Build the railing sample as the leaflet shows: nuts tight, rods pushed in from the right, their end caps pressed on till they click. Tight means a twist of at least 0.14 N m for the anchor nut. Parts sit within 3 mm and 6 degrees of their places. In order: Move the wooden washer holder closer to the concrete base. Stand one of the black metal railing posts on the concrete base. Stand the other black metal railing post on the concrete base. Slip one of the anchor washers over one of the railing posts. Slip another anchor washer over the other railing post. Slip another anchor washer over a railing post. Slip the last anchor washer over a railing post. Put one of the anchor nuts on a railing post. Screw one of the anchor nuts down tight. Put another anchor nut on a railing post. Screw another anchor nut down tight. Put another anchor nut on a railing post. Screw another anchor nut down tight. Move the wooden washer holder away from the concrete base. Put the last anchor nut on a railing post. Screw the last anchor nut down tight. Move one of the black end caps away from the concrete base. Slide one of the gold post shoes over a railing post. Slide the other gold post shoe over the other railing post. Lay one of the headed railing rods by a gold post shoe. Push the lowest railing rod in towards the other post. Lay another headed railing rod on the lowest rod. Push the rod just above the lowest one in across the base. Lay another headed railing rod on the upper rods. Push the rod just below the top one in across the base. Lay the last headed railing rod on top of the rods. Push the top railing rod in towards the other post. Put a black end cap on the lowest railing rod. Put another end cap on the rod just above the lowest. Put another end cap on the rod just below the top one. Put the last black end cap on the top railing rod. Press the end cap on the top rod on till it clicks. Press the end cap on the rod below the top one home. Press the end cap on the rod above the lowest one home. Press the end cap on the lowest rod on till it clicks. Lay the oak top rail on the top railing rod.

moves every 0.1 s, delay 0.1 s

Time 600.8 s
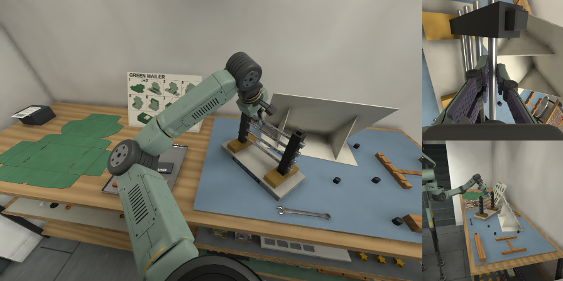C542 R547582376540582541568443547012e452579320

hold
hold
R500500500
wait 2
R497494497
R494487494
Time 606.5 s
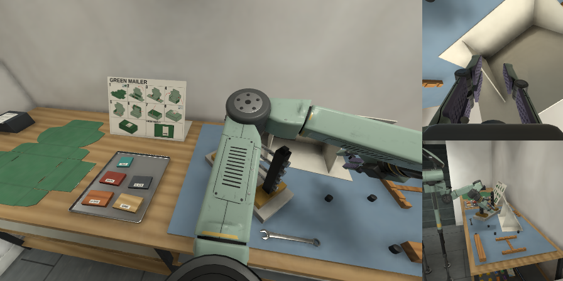C542 R612593333506569572432450554032e523549328

R526515485503485490500e539498485
R526515485503486489500e538501484
R525515485504486489500e536508485
R525517485504486489500e537505481
R526517485504486489500e536503478
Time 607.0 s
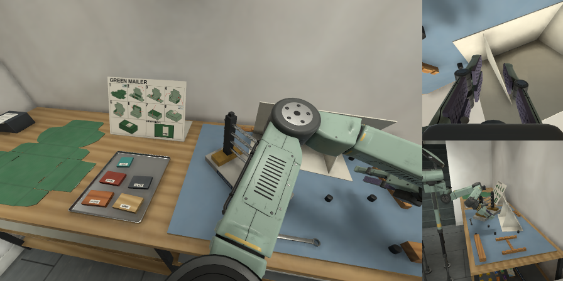C542 R624600326499564576413461531032e545551320

R526517485504486489500e535502475
R526518485505486488500e534505474
R525518485505487488500e533505472
R524519486505488489500e531509472
R524519486505488489500e530510470
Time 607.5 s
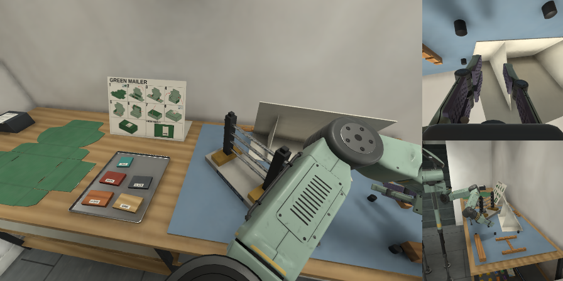C542 R640611317490558581402482500032e565553306

R523519486505488488500e528513470
R518515489505490490500
R512511493504494494500
R507506497502497496500
R503503498
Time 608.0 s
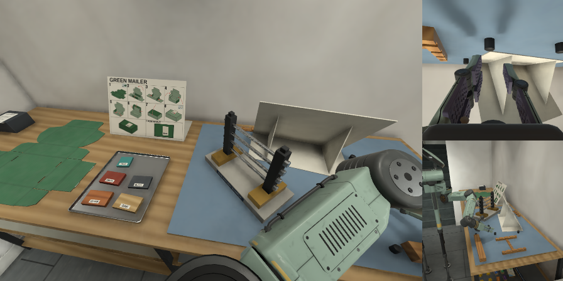C542 R650619312484553583402499481032e578560292

R501501499
hold
hold
R500503504
R499507509
R498513515
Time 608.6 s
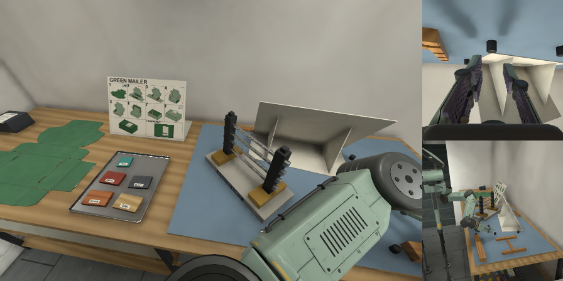C542 R650619312484553583402500481032e579561292

R498516519
R498514517
R498511512
R499508508
R499505506
